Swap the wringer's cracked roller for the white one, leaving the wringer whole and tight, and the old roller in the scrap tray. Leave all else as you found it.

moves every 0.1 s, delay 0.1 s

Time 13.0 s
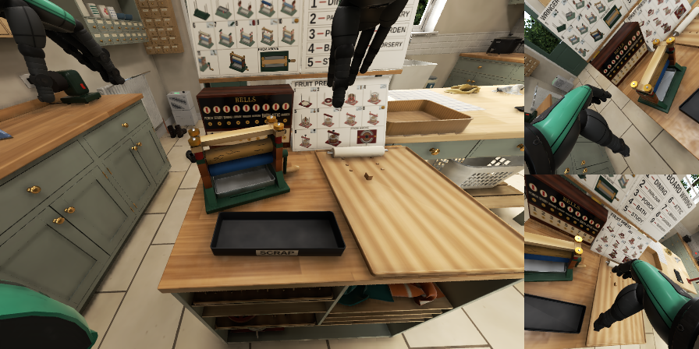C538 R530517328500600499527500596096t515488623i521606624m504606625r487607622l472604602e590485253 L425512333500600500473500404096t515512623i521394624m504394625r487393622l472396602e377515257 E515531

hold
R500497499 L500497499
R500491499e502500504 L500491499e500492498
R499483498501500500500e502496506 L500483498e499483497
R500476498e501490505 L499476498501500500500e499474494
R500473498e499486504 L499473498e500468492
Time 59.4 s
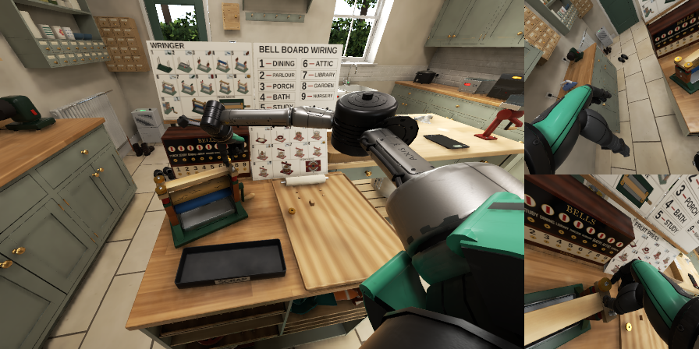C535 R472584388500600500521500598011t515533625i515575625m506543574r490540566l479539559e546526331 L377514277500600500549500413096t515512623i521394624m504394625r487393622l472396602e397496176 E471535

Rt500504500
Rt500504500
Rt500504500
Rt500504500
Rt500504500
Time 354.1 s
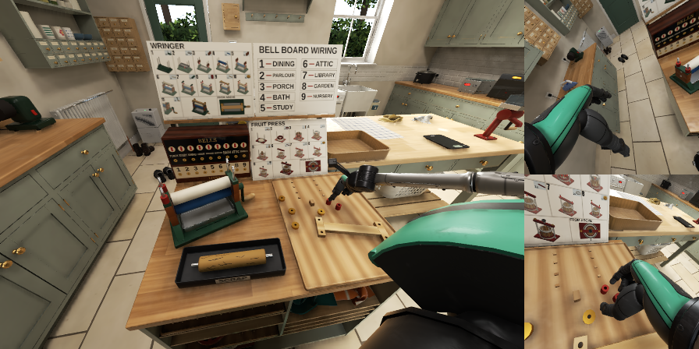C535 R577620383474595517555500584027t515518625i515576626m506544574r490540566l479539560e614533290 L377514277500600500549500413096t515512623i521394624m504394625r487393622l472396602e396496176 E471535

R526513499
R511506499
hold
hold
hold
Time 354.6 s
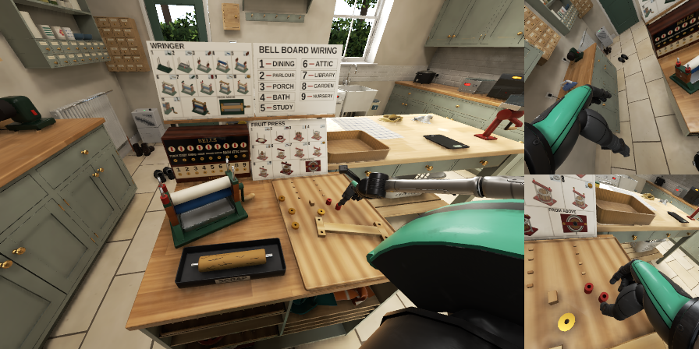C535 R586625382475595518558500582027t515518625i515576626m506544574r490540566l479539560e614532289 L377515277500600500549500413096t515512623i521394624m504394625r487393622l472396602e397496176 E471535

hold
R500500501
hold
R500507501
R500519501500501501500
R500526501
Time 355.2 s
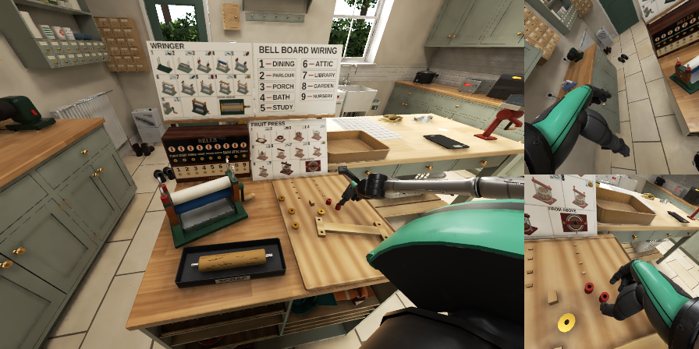C535 R586628383475595518558500582027t515518625i515576626m506544574r490540566l479539560e613533291 L377514277500600500549500413096t515512623i521394624m504394625r487393622l472396602e397496176 E471535

R500524501
R499516501
R500507500
R500501499
hold
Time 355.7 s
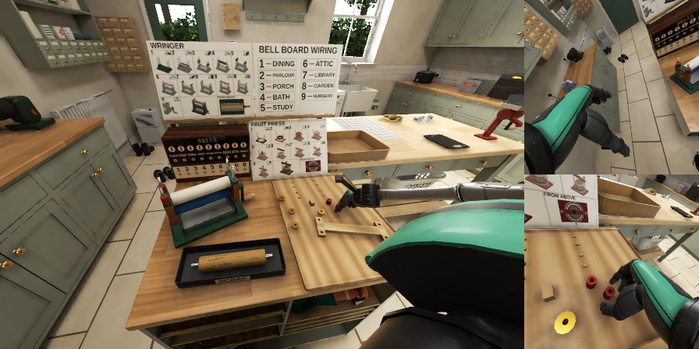C535 R586636383475595518558500581027t515518625i515576626m506544574r490540566l479539560e612536294 L377514277500600500549500413096t515512623i521394624m504394625r487393622l472396602e396496176 E471535

hold
Rt500506500i500494500
hold
Ri500494500
Rt500505500i500493500
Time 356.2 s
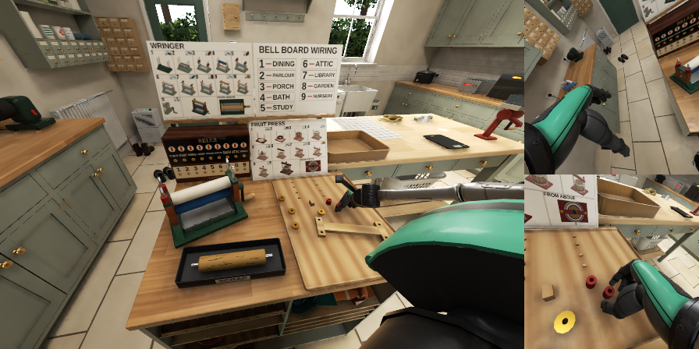C535 R586636383475595518558500581019t515523625i515570626m506544574r490540566l479539560e612536294 L377514277500600500549500413096t515512623i521394624m504394625r487393622l472396602e396496176 E471535

Rt500505500i500494500
Rt500505500i500493500
Rt500505500i500493500
Rt500505500i501493500
Rt500505500i501493500
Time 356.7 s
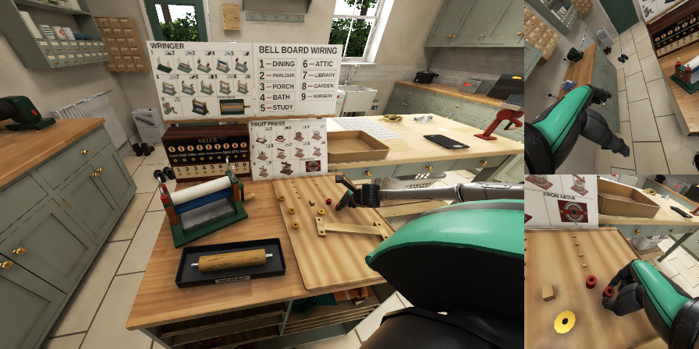C535 R586636383475595518558500581008t515529625i515562626m506544574r490540566l479539560e612536294 L377514277500600500549500413096t515512623i521394624m504394625r487393622l472396602e396496176 E471535

Rt500504499i501494498
Rt501509497i502490496m500500498r500501498l500500498
Rt501515495i502485494m500500497r500500497l501500497
Rt501516495
Rt501516495i502486495m500500497r500500497l501501497
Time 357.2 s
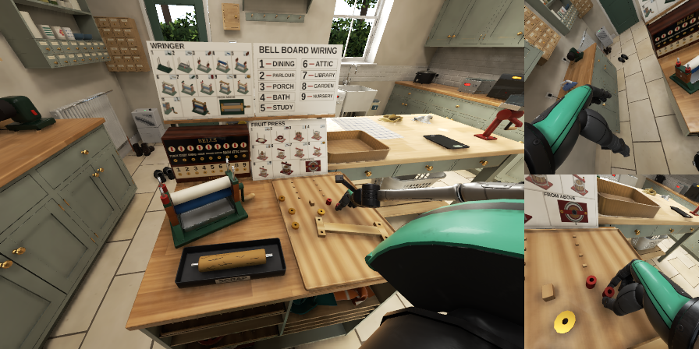C535 R586636383475595518558500581007t515530624i516559625m506544572r490540563l479539557e612536294 L377514277500600500549500413096t515512623i521394624m504394625r487393622l472396602e396496176 E471535

Rm500500497r500500497
Rm500500497l500500498
Ri502485495m500500497r500500497l500500498
R499492500
R499478501m500500497r500501497l500501498
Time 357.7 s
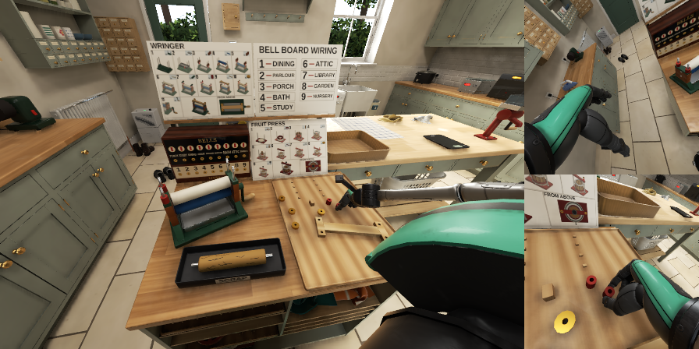C535 R586635383475595518558500581006t515531624i516560626m506544568r490540559l479540554e612536294 L377514277500600500549500413096t515512623i521394624m504394625r487393622l472396602e396496176 E471535

R494470501500498500500
R487470502500495500500m500500497r500501498l500501498e506493489
R477474504500492500500e503499494
R466477507500488500500m500501497r500501499l500501499
R458478507500486500500
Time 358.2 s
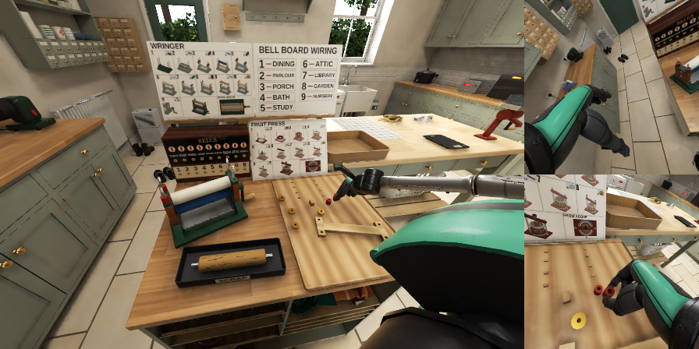C535 R576620385473595515549500587007t515531624i516560626m506544564r490541557l478541551e614533291 L377514277500600500549500413096t515512623i521394624m504394625r487393622l472396602e396496176 E471535

R454476508500485500500
R452475509500484500500r500501499
R452475509500484500500
R451475509500484500500
R452475509500484500500
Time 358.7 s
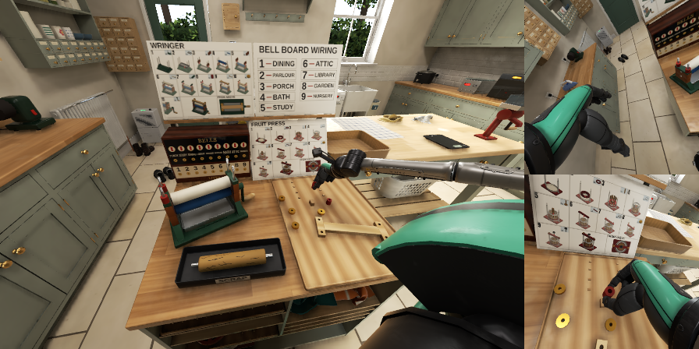C535 R554609388470595508525500597007t515531624i515560626m506545563r490542556l478542551e611535295 L377514277500600500549500413096t515512623i521394624m504394625r487393622l472396602e397496176 E471535

R452475509501484501500
R452475509501484501500
R451475509500484500500
R451476508500484500500
R451475508500484500500
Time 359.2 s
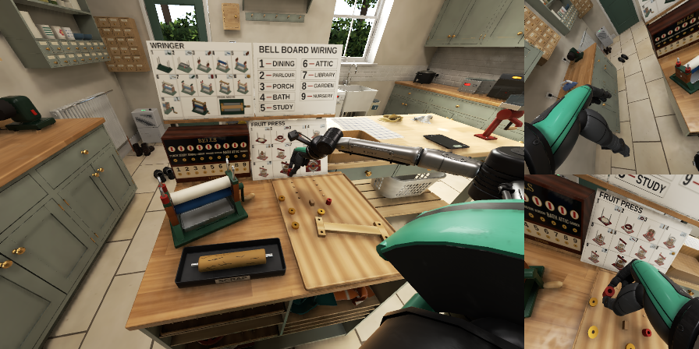C535 R525595393469595498493500600007t515531624i515560626m506545563r490542556l478542551e601540308 L377514277500600500549500413096t515512623i521394624m504394625r487393622l472396602e397496176 E471535

R452475509500485500500e473502525
R452475509501485500500
R452475509501484500500
R452476508500484500500
R451475509500485501500
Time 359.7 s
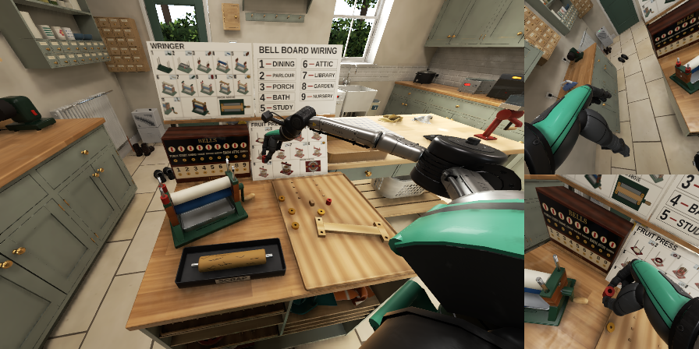C535 R500582398471595489464500593007t515531624i515560626m506545563r490542556l478542551e584542322 L377515277500600500549500413096t515512623i521394624m504394625r487393622l472396602e396496176 E471535

R454477507501485500500
R460481504501486500500
R466487499501488500500
R469493493500491500500
R475498490500493501500
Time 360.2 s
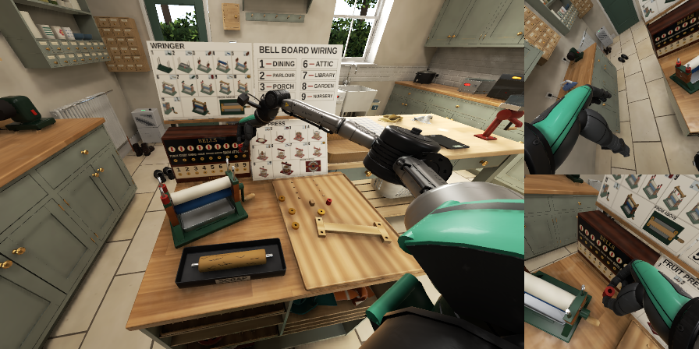C535 R479574398474595482444500583007t515531624i515560626m506545563r490542556l478542551e566541329 L377515277500600500549500413096t515512623i521394624m504394625r487393622l472396602e397496176 E471535

R483502491500495501500
R491504495
R497502498500499500500
hold
Rt502514496r499501500
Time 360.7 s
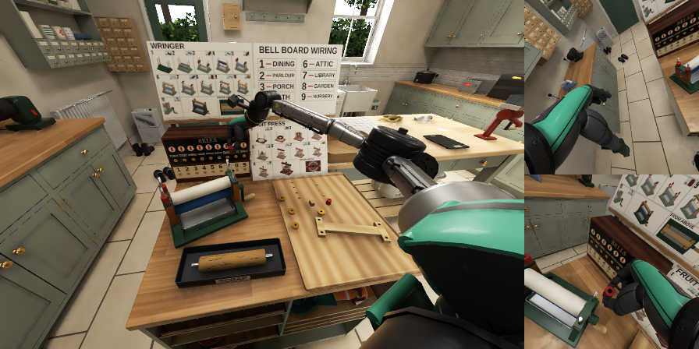C535 R474575396475595481439500580007t515531624i515560626m506545563r490542556l478542551e564542329 L377515277500600500549500413096t515512623i521394624m504394625r487393622l472396602e397496176 E471535

hold
hold
R493500495499500498500
R486501491497500497500
R486502491497500497500
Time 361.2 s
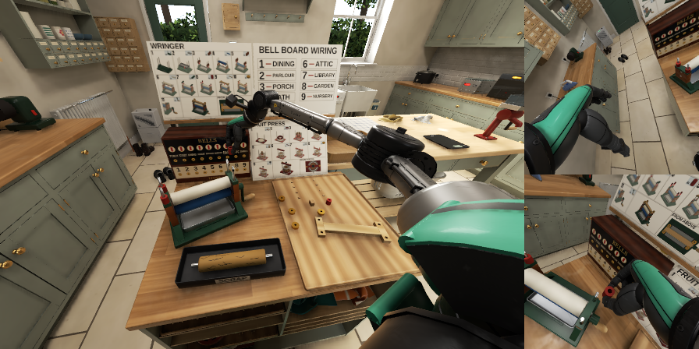C535 R471575394477595479439503579007t516531624i516560626m506545563r490543556l478542551e561541330 L377515277500600500549500413096t515512623i521394624m504394625r487393622l472396602e396496176 E471535

R491504494498500498500
R496507497
R499508499
R501505500
hold
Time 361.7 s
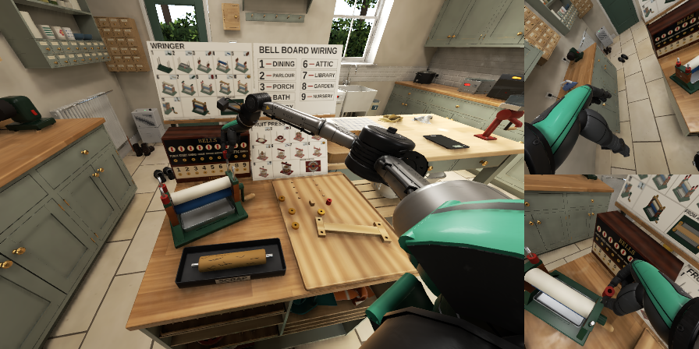C535 R469578392478595477439505579007t516531624i516560626m506545563r490543556l478542551e559542330 L377515277500600500549500413096t515512623i521394624m504394625r487393622l472396602e396496176 E471535

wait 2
R500500500
R500501500
R500502500
R500504500
R500505500
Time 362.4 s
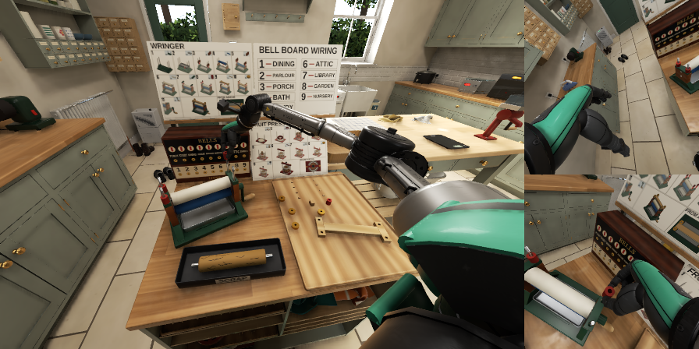C535 R469579392478595478439505579007t516531624i516560626m506545563r490543556l478542551e560542330 L377515277500600500549500413096t515512623i521394624m504394625r487393622l472396602e396496176 E471535

R500506500
R499506500
R499505501
R500505501
R500506500
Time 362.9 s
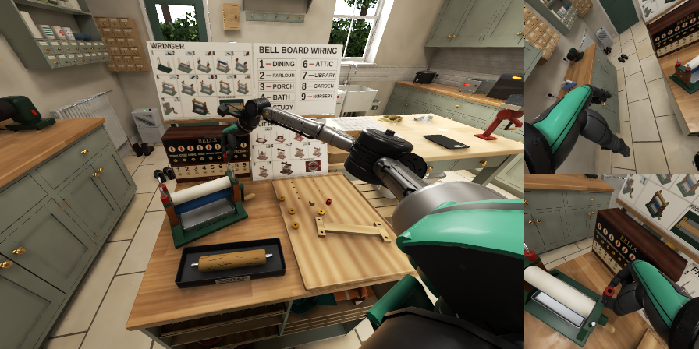C535 R469582392479595478439505579007t516531624i516560626m506545563r490543556l478542551e559543330 L377515277500600500549500413096t515512623i521394624m504394625r487393622l472396602e396496176 E471535

R500506500
R500506500
R500505500
R500504500
hold
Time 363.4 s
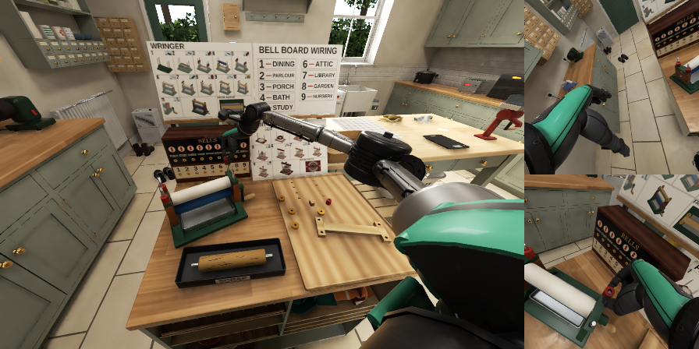C535 R469585392478595478439505579007t516530624i516559626m506545563r490543556l478542551e559544330 L377515277500600500549500413096t515512623i521394624m504394625r487393622l472396602e396496176 E471535

hold
R500502500
R501512499502500502500
R502521498504500504500
R502522498
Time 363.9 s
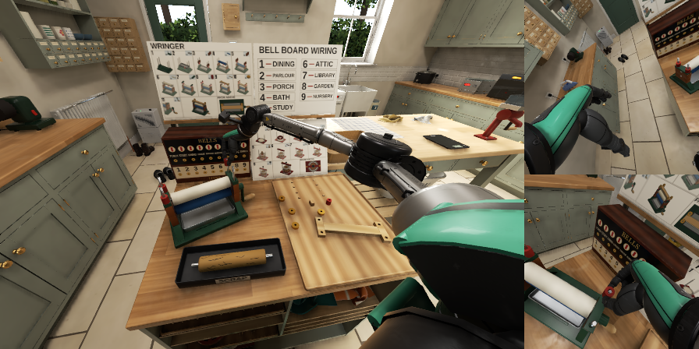C535 R469589392477595479439502579007t516530624i516559626m506545563r490543556l478542551e562547329 L377515277500600500549500413096t515512623i521394624m504394625r487393622l472396602e397496176 E471535

R501516499
R500508499
hold
hold
hold
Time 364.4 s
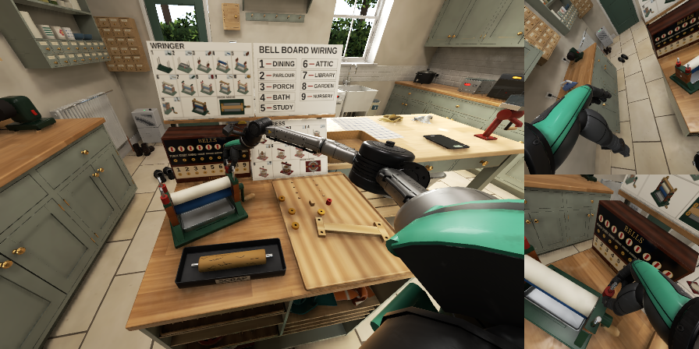C535 R469594392475595481439500580007t516531624i516560626m506545563r490543556l478542551e563549329 L377515277500600500549500413096t515512623i521394624m504394625r487393622l472396602e397496176 E471535

Rt500511497i502488496
Rt500504499i501496499
Rt500499500i500501500
Ri500501500
Rt500498500i499501500
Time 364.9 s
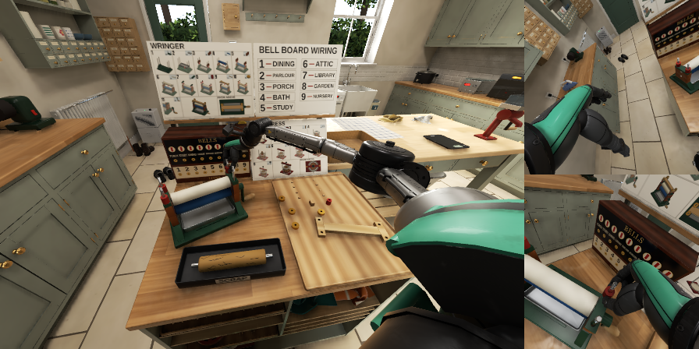C535 R469594392475595481439500579009t515529624i516562626m506545563r490543556l478542551e563549329 L377515277500600500549500413096t515512623i521394624m504394625r487393622l472396602e396496176 E471535

Rt500497500i499502500
Rt500494500i499506499m500500502r500499501l500499501
Rt500490500i500513499r500500503l500499504
Rt500490500m500499507r500498506l500499503
Rt500494500m500499508r500499503l501499505
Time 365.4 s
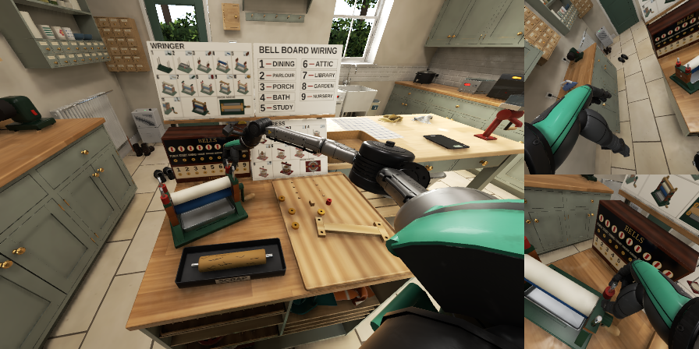C535 R469594392475595481439500579024t515520624i515573625m506545565r490542559l478540554e563549329 L377515277500600500549500413096t515512623i521394624m504394625r487393622l472396602e396496176 E471535

Rt500498500m500499508r501497504l501499504
Rr501498503l501499504
Rm500500503r500499503
Rr500500502
R500497500l500500501
R500484500r500501502
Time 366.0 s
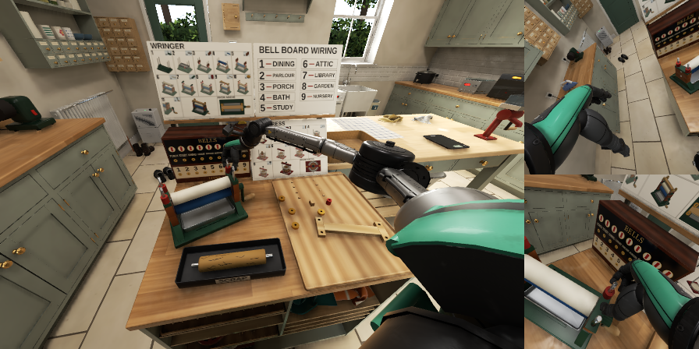C535 R469594392475595481439500579027t515518624i515576625m506544574r490539564l479539559e563549329 L377515277500600500549500413096t515512623i521394624m504394625r487393622l472396602e396496176 E471535

R500470500
R500462500
R501464500
R504472502500501500500
R509482505500503500500
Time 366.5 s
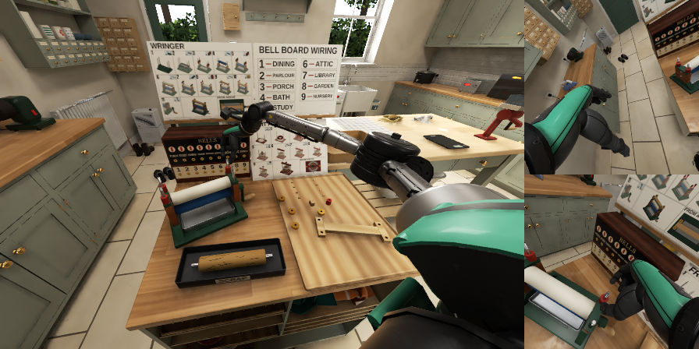C535 R470579392475595481440500580027t515518624i515576625m506544574r490540566l478539560e563543330 L377515277500600500549500413096t515512623i521394624m504394625r487393622l472396602e397496176 E471535

R519492510500507500500
R529498515500510500500
R538504514500512500500
R542510510500513500500e530499490
R545517504500514500500e536499486
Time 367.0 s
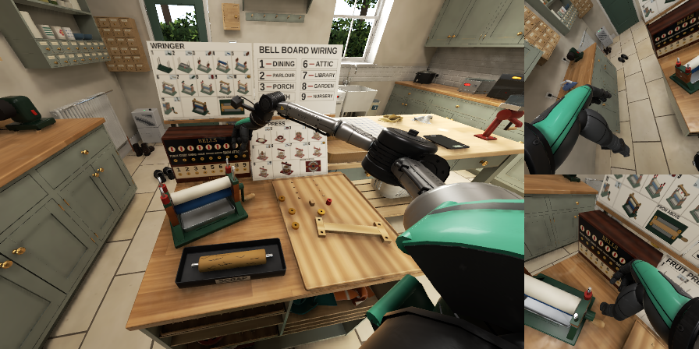C535 R483577398472595486453500588027t515518624i515576625m506544574r490540566l478539560e573542327 L377515277500600500549500413096t515512623i521394624m504394625r487393622l472396602e397496176 E471535

R547522498500516500500
R549525495500517500500
R550524495500517500500
R550526495499516500500
R550526494499516500500
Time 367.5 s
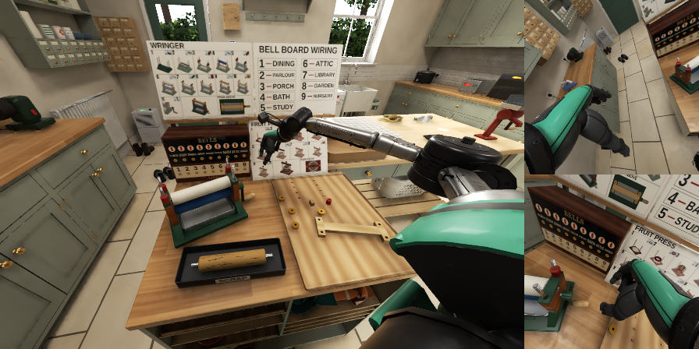C535 R506587397469595494478499598027t515518624i515576625m506544574r490540566l478539560e589542318 L377514277500600500549500413096t515512623i521394624m504394625r487393622l472396602e397496176 E471535

R550526495500516500500
R550526495500517500500
R549526495499517499500
R550526495499516499500
R550526495500516500500
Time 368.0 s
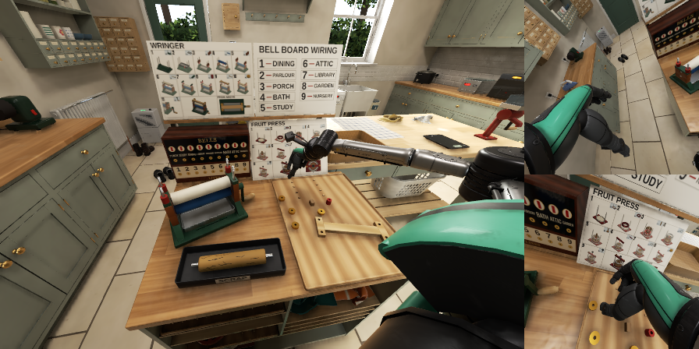C535 R535602395469595504512500599027t515518624i515576625m506544574r490540566l478539560e604540305 L377514277500600500549500413096t515512623i521394624m504394625r487393622l472396602e396496176 E471535

R550526494500517500500
R549526494500517500500
R549526495500516500500
R549526495500516500500
R548524496500516499500
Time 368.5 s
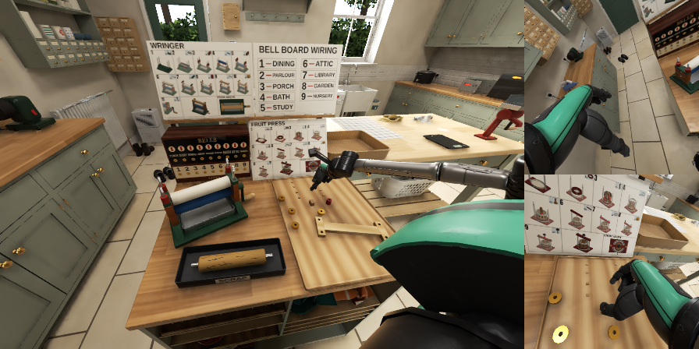C535 R562616392471595513540500591027t515518624i515576625m506544574r490540566l478539560e610537298 L377514277500600500549500413096t515512623i521394624m504394625r487393622l472396602e396496176 E471535

R542522496499515499500
R534518497499512500500
R519510498500507500500
hold
hold
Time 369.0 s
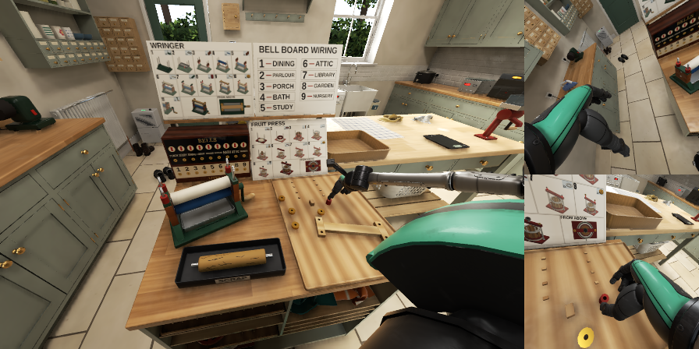C535 R579625391475595518558500581027t515518624i515576625m506544574r490540566l478539560e610537296 L377514277500600500549500413096t515512623i521394624m504394625r487393622l472396602e396496176 E471535

hold
hold
R500500500
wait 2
R499513499
R498525498500499500500
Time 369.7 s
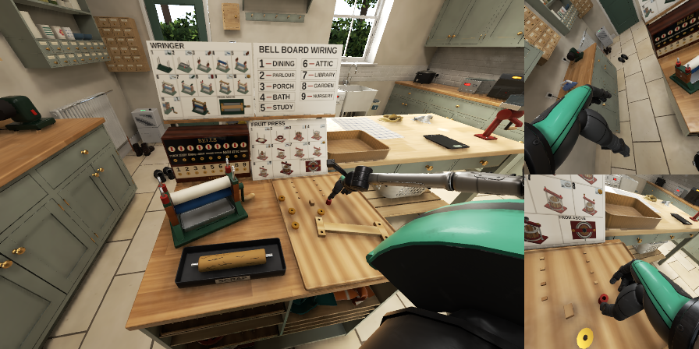C535 R579625391475595518558500581027t515518624i515576625m506544574r490540566l478539560e610537297 L377514277500600500549500413096t515512623i521394624m504394625r487393622l472396602e396496176 E471535

R498527498
R499520500
R501511500
R500504499
hold
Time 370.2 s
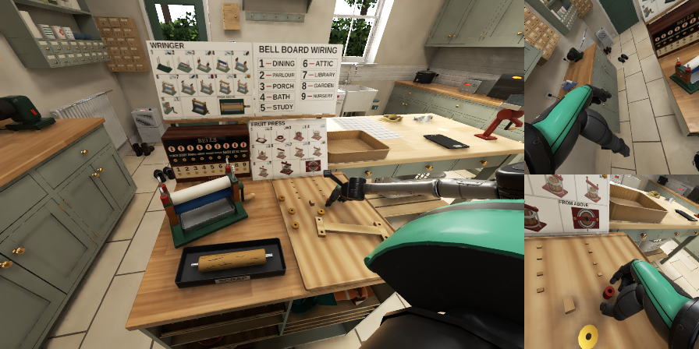C535 R578636390475595518557500582027t515518624i515576625m506544574r490540566l478539560e608541300 L377514277500600500549500413096t515512623i521394624m504394625r487393622l472396602e397496176 E471535

hold
Rt500503500i500498500
Rt500505500i500495500
Rt500505500
Rt500505500i500495500
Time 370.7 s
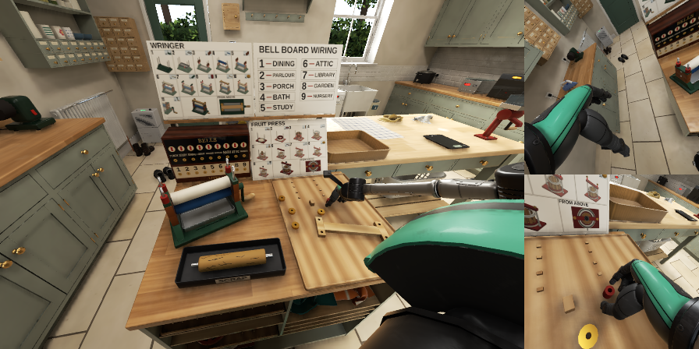C535 R578636390475595518557500582022t515521624i515573625m506544574r490540566l478539560e608541300 L377514277500600500549500413096t515512623i521394624m504394625r487393622l472396602e397496176 E471535

Rt500504500i500496500
Rt500504500i500496500
Rt500504500i500495500
Rt500504500
Rt500505500i500495500
Rt500505500i500495500
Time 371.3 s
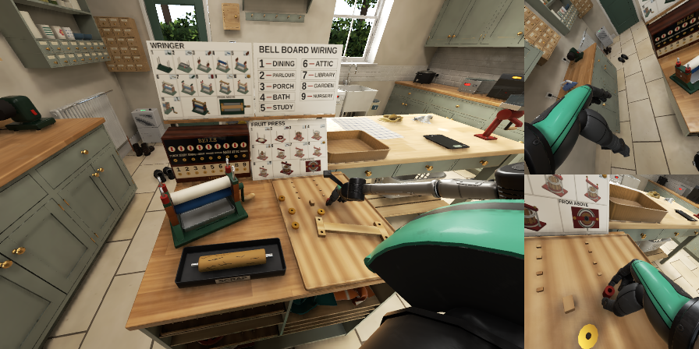C535 R578636390475595518557500582010t516529625i515565625m506544574r490540566l478539560e608541300 L377514277500600500549500413096t515512623i521394624m504394625r487393622l472396602e397496176 E471535

Rt499504500i500495500
Rt499500500i500497500
Rt500505498i501495498m500500499r500500499
Rt501511497i502490497m500500497r500500497l501500497
Rt502516495i502487495
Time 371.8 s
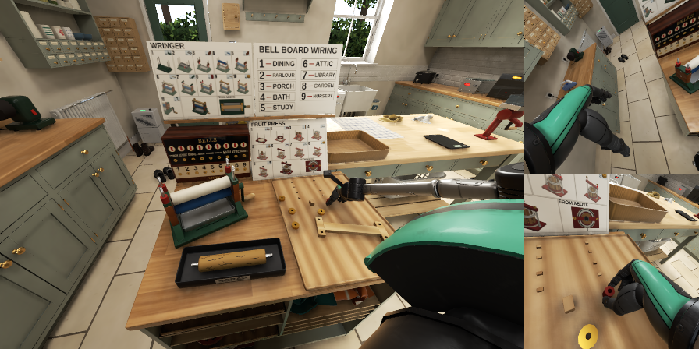C535 R578636390475595518557500582007t515531624i516562625m506544573r490540565l479539559e608541300 L377514277500600500549500413096t515512623i521394624m504394625r487393622l472396602e397496176 E471535

Rm500500497r500500497
Ri502486496m500500497r500500497l501500497
Rm500500497
Rm500500497r500500497
R500497500i502486495m500500497r500500497l500500498
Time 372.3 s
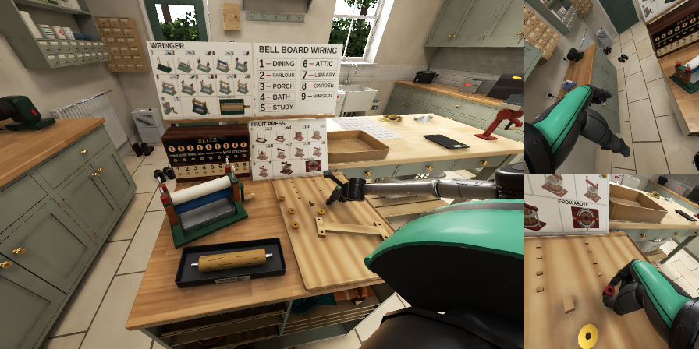C535 R578636390475595518557500582005t515533624i516562626m506544569r490540561l479539555e608541300 L377514277500600500549500413096t515512623i521394624m504394625r487393622l472396602e397496176 E471535

R499485500
R497472500m500500497r500501497l500500498
R488467499500498500500
R477468498500495500500m500500497l500501499
R466470498500493500500
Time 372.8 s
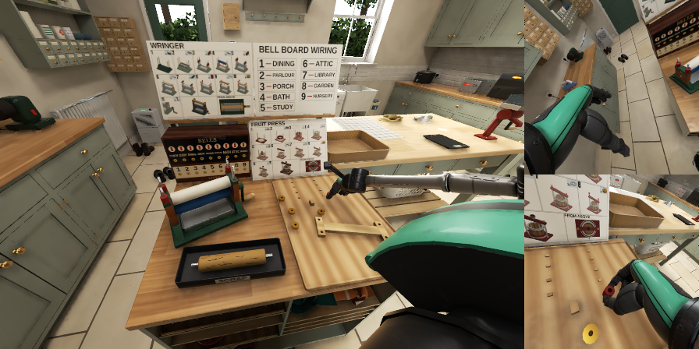C535 R574625390474595518556500583006t515532624i516561625m507544565r491541557l479539552e610537297 L377514277500600500549500413096t515512623i521394624m504394625r487393622l472396602e396496176 E471535

R458472497499491500500m500501498r499501499l500501499
R453472497499490500500
R451472497500490500500
R451471497500490500500r500502499l500501499
R452471497500490500500
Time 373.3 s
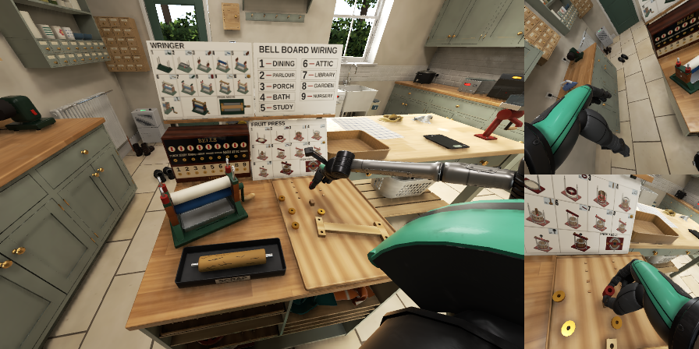C535 R549608388472595512540500592006t515532624i516561625m507545563r490542556l478541551e608537299 L377514277500600500549500413096t515512623i521394624m504394625r487393622l472396602e397496176 E471535

R452471497500490500500
R451471497500490501500
R451471496500490501500e486503518
R452471497500491500500e483500520
R452470497500491500500e480501521
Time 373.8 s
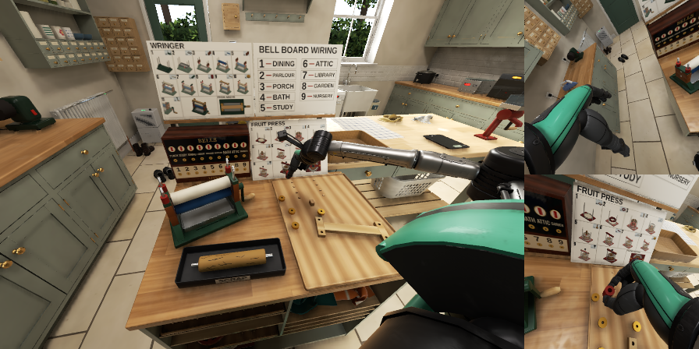C535 R523593386470595507523500597006t515532624i516561625m507545563r490543556l478542551e601540308 L377514277500600500549500413096t515512623i521394624m504394625r487393622l472396602e396496176 E471535

R452471496500490500500
R452471497500490500500
R452471497500490500500
R453474495500490500500
R456477494500491500500
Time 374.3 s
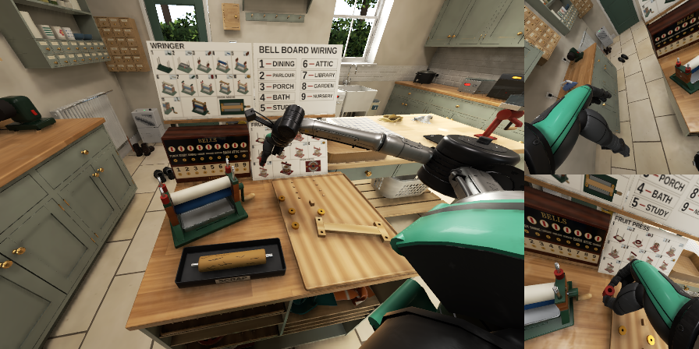C535 R500579385470595502507500600006t515532624i516561625m507545563r490543556l478542551e591541318 L377514277500600500549500413096t515512623i521394624m504394625r487393622l472396602e396496176 E471535

R462486490500493501500
R468493487500494501500
R478500488501496500500
R487503492501498500500
R495504496
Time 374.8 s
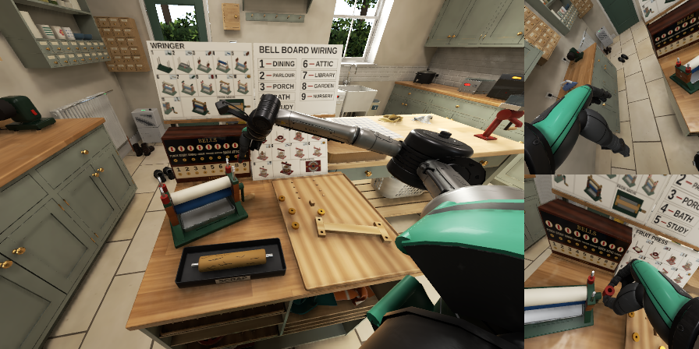C535 R483575379469595499496500600006t515532624i516561625m507545563r490543556l478542551e579541324 L377515277500600500549500413096t515512623i521394624m504394625r487393622l472396602e397496176 E471535

hold
hold
hold
hold
R492499501497499500500
R486500502495499500500
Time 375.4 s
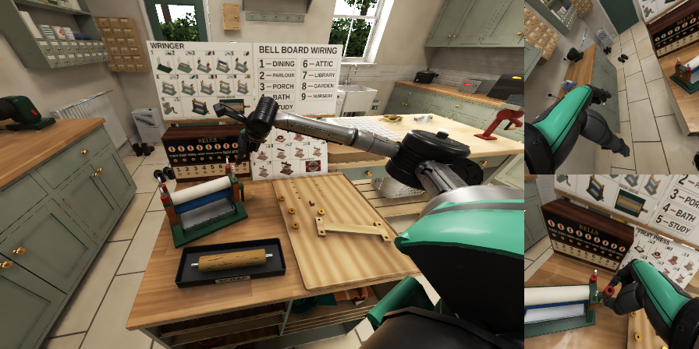C535 R481576379469595498495501600006t515532624i516561625m507545563r490543556l478542551e577541325 L377514277500600500549500413096t515512623i521394624m504394625r487393622l472396602e396496176 E471535

R486501501496500500500
R490503501498500500500
R495505500499500500500
R499506500
R501504500
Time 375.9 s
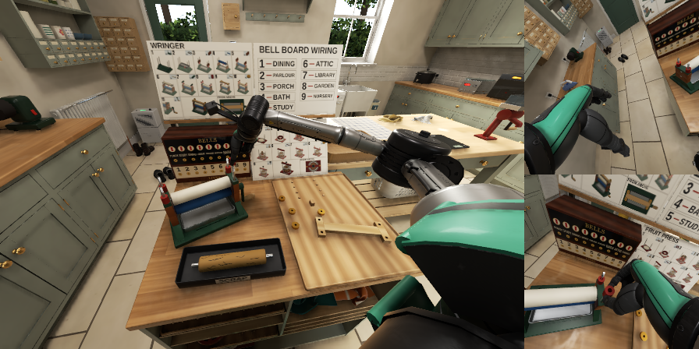C535 R477578379469595493495505600006t515532624i516561625m507545563r490543556l478542551e573542327 L377515277500600500549500413096t515512623i521394624m504394625r487393622l472396602e397496176 E471535

Rt503514496
hold
hold
R500500500
R500501500
